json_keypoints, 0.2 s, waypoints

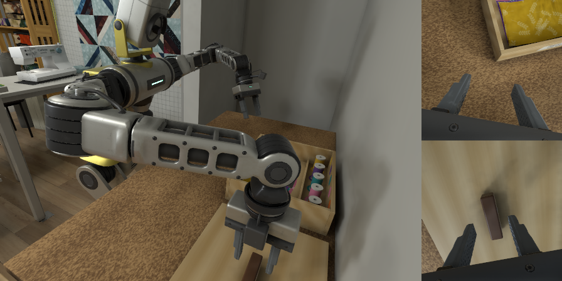R 523 -402 870, 0 0 -100, 99 -16 0, 49. L 426 198 934, 38 -27 -88, -58 -82 0, 61. Base. Camera 513 -694 1241, -25 86 -44, 95 30 5
{"right": {"points": [523.1, -402.4, 989.6, 489.0, -396.6, 869.7, 556.9, -407.5, 869.6]}, "left": {"points": [380.5, 230.1, 1040.3, 403.1, 164.9, 934.2, 449.9, 231.0, 934.4]}, "base": [0.0, 0.0, 0.000]}

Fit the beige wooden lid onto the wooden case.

{"right": {"points": [523.1, -402.2, 988.3, 489.0, -396.3, 868.4, 556.9, -407.5, 868.2]}}
